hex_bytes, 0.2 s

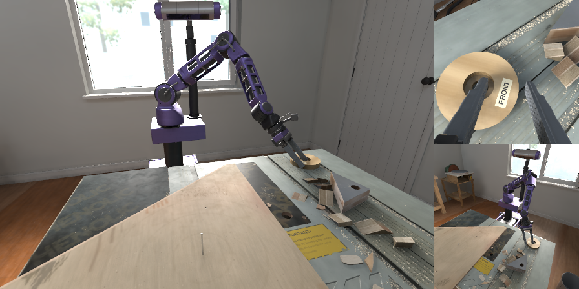R 317 356 742, 60 72 -36, -51 0 -86, 52. Camera 379, -1 36 93, 100 1 0

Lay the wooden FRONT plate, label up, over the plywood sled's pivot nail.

800800800800800800D58
